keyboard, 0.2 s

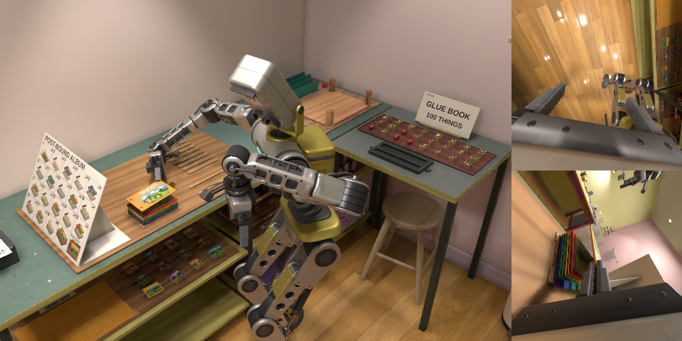R -387 1091 1652, 17 6 -98, -7 -99 -7, 3. L -54 856 1065, 0 100 0, -25 0 97, 110. Base. Camera 1185, -1 54 84, 100 1 0

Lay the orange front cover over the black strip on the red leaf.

R> f6 i1 l1 x2
